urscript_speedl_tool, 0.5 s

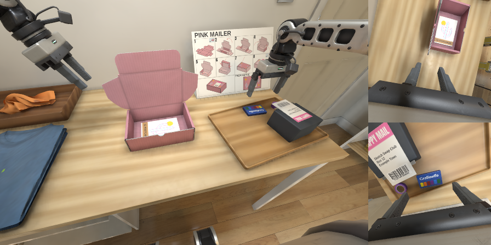R 320 316 483, 0 100 0, -98 0 -19, 110. L -307 216 391, 36 93 8, 22 0 -98, 43. Base. Head -13 46. Camera 1229, 0 72 70, 100 0 0

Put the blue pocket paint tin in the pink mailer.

speedl(in_tool([-0.004, 0.003, 0.150, 0.00, 0.01, 0.00]), a=5) # right
rq_move(9) # right
speedl(in_tool([0.000, 0.000, 0.000, 0.00, 0.00, 0.00]), a=5) # left
rq_move(155) # left
set_base([0.000, 0.000, 0.000])
set_head([0.00, 0.00])
